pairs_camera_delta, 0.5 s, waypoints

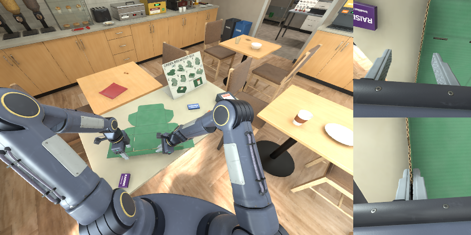R -112 193 800, -62 51 59, -14 -82 56, 3. L -270 187 737, 15 69 71, -14 -69 71, 64. Base. Camera 779, 0 -66 -75

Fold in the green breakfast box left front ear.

R: position x=+1 y=-2 z=+3 rotation rx=-5.8 ry=+1.0 rz=-0.8 grip=-3 | L: position x=-48 y=+54 z=-3 rotation rx=+4.4 ry=+2.5 rz=-2.4 | base forward=+0 left=+0 turn_left=+0.0
